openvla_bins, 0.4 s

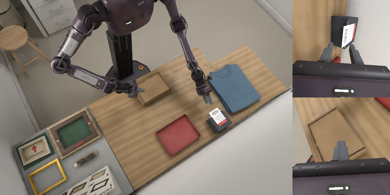R -26 -48 1457, 69 8 72, 12 97 -23, 0. L 435 33 1480, 44 87 22, 30 9 -95, 41. Base. Camera 1479, 4 -36 -93

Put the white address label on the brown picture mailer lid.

128 128 128 128 128 128 0 141 148 131 128 128 128 95 128 128 128
